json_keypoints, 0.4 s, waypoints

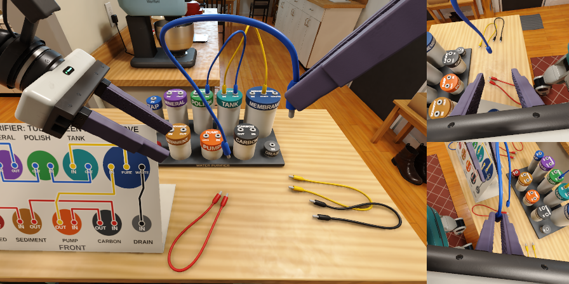R 340 -94 407, 28 48 -83, 86 -51 -1, 13. L 400 88 283, 5 -72 -69, -100 -7 0, 57. Base. Head 0 43. Camera 153 0 509, 73 0 -68, 0 -100 0
{"right": {"points": [306.6, -152.2, 507.0, 325.7, -86.0, 407.4, 353.9, -102.5, 407.2]}, "left": {"points": [394.3, 174.2, 366.1, 362.3, 85.2, 282.9, 438.6, 90.4, 283.1]}, "base": [0.0, 0.0, 0.000], "head": [0.001, 0.751]}

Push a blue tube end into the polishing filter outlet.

{"right": {"points": [304.3, -162.9, 522.5, 329.0, -100.2, 422.7, 346.3, -110.3, 422.6]}, "left": {"points": [394.2, 174.0, 366.2, 362.2, 85.0, 283.0, 438.6, 90.3, 283.2]}}
